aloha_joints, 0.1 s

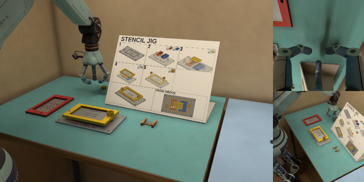R joints -45 40 82 -7 52 30, 398 412 59, 0 0 -100, 95 32 0, 38, tips 0 -27 133, 23 14 133, -23 14 133. Torso joints 269. Base. Camera 187 -675 457, 33 87 -38, 93 -36 -2
[-0.782, 0.705, 1.431, -0.126, 0.905, 0.531, 0.27, 0.000, -0.027, 0.133, 0.023, 0.014, 0.133, -0.023, 0.014, 0.133, 0.269, 0.000, 0.000, 0.000]

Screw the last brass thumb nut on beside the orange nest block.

[-0.778, 0.835, 1.199, -0.120, 0.998, 0.200, 0.27, 0.000, -0.027, 0.133, 0.023, 0.014, 0.133, -0.024, 0.014, 0.132, 0.269, 0.000, 0.000, 0.000]
